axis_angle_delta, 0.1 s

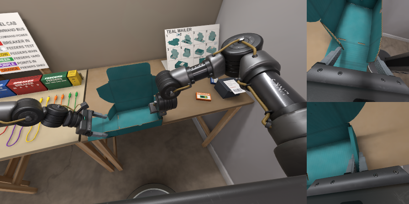R 532 -78 47, 45 7 -89, 15 -99 0, 9. L 464 201 47, 10 -70 -71, -99 -15 0, 96. Base. Camera 127 -8 611, 63 -7 -77, -11 -99 0

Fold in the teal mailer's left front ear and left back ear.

right position: 0.0 0.0 -0.1; rotation: -0.17 0.99 -0.03 0.2; gripper: 0.5
left position: 1.8 -0.4 -0.1; gripper: 6.7
base: 0.0 0.0 0.0
